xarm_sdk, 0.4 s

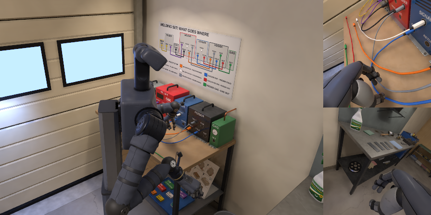R 290 -200 984, 16 10 -98, 86 -50 8, 23, tips 15 28 124, 24 66 126, 6 66 125, -10 41 66, -22 39 60. L 307 517 939, 27 -11 -95, 61 -75 26, 24, tips 15 -27 125, 24 -66 125, 6 -66 125, -10 -40 66, -21 -39 60. Base. Camera -27 -1143 1938, 14 89 -44, 99 -14 3
right.set_servo_cartesian([290.0, -200.4, 983.7, 175.1, -9.7, 60.7])
right.set_gripper_position(203)
right.move_thumb(15.0, 27.9, 124.4)
right.move_index(24.3, 65.8, 125.7)
right.move_middle(6.2, 65.9, 125.4)
right.move_ring(-9.7, 40.7, 66.1)
right.move_little(-21.5, 38.9, 59.6)
left.set_servo_cartesian([307.2, 517.1, 939.5, 164.5, -7.8, 41.4])
left.set_gripper_position(217)
left.move_thumb(15.1, -27.0, 124.6)
left.move_index(23.7, -66.4, 125.4)
left.move_middle(6.3, -66.4, 125.1)
left.move_ring(-9.6, -40.3, 66.1)
left.move_little(-21.4, -38.8, 59.7)
base.move(0.0, 0.0, 0.0)

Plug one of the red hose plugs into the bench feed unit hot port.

right.set_servo_cartesian([289.1, -200.3, 984.0, 175.0, -9.7, 60.7])
right.set_gripper_position(204)
right.move_thumb(15.1, 27.9, 124.4)
right.move_index(24.3, 65.4, 125.7)
right.move_middle(6.6, 65.9, 125.4)
right.move_ring(-9.7, 40.9, 65.5)
right.move_little(-21.3, 38.9, 59.7)
left.set_servo_cartesian([269.8, 530.0, 933.3, 167.1, -8.8, 24.4])
left.set_gripper_position(202)
left.move_thumb(15.0, -28.2, 124.6)
left.move_index(23.7, -65.4, 125.4)
left.move_middle(6.3, -65.5, 125.8)
left.move_ring(-10.6, -40.3, 66.2)
left.move_little(-21.2, -38.8, 59.7)
